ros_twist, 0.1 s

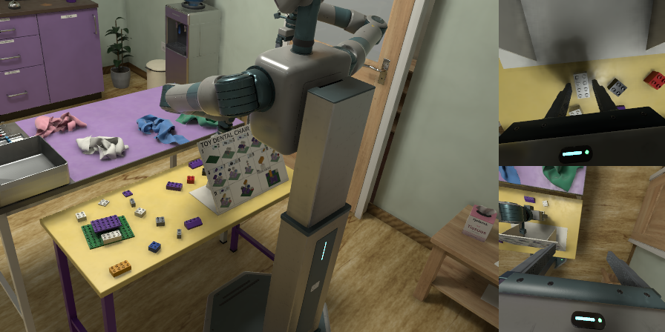R 444 -421 465, 0 0 -100, 0 -100 0, 128. L 500 -128 21, 0 0 -100, -5 100 0, 51. Base. Camera -763 1055 1134, 57 -62 -54, -69 -72 9

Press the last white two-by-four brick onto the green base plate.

right_twist: {linear: {x: 0.000, y: 0.000, z: 0.000}, angular: {x: 0.00, y: 0.00, z: 0.00}}
right_gripper: {position: 0.128}
left_twist: {linear: {x: 0.000, y: 0.000, z: 0.000}, angular: {x: 0.00, y: 0.00, z: 0.00}}
left_gripper: {position: 0.051}
cmd_vel: {linear: {x: 0.000, y: 0.000}, angular: {z: 0.00}}
